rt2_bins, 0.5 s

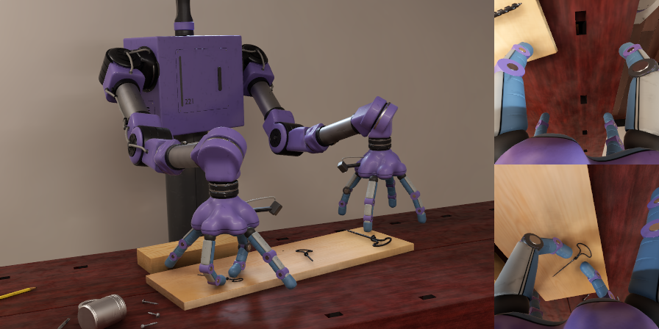R 732 -464 19, 0 0 -100, 30 -95 0, 28, tips 0 -24 163, 146 0 158, 0 24 163, -146 0 157. L 696 120 39, -2 6 -100, -95 -31 0, 195, tips 0 110 179, 111 0 179, 0 -110 179, -110 0 179. Camera 1701 -1287 490, -73 67 -18, 68 73 -3

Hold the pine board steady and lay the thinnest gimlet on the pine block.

0 128 128 126 128 128 128 242 128 136 128 128 128 128 128 121 127 128 128 128 128 128 128 128 128 128 0 128 128 128 127 128 128 128 128 128 128 128 128
